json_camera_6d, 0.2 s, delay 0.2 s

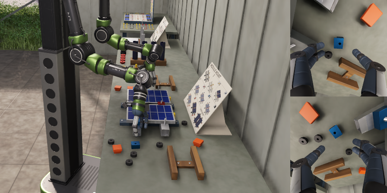R -24 154 1483, 3 93 38, 35 -36 86, 70, tips 0 -44 145, 12 43 146, -12 43 147. L 22 -94 2083, -5 91 41, -50 -38 78, 71, tips 0 44 145, 12 -43 146, -12 -43 146. Base. Camera 845, 5 -91 -41
{"right": {"position": [-0.024, 0.154, 1.483], "rotation": [-0.937, -0.102, 0.334, 0.347, -0.364, 0.864], "gripper": 0.070, "thumb": [0.000, -0.044, 0.145], "index": [0.012, 0.043, 0.146], "middle": [-0.012, 0.043, 0.147]}, "left": {"position": [0.022, -0.094, 2.083], "rotation": [-0.866, 0.164, -0.471, -0.497, -0.376, 0.782], "gripper": 0.071, "thumb": [0.000, 0.044, 0.145], "index": [0.012, -0.043, 0.146], "middle": [-0.012, -0.043, 0.146]}, "base": [0.000, 0.000, 0.000]}

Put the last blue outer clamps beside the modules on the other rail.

{"right": {"position": [-0.043, 0.180, 1.492], "rotation": [-0.988, 0.017, -0.151, -0.145, -0.412, 0.900], "gripper": 0.071, "thumb": [0.000, -0.045, 0.145], "index": [0.012, 0.043, 0.146], "middle": [-0.012, 0.043, 0.147]}, "left": {"position": [0.022, -0.084, 2.088], "rotation": [-0.858, 0.171, -0.485, -0.512, -0.375, 0.773], "gripper": 0.071, "thumb": [0.000, 0.045, 0.145], "index": [0.012, -0.044, 0.146], "middle": [-0.012, -0.044, 0.146]}, "base": [0.000, 0.000, 0.000]}
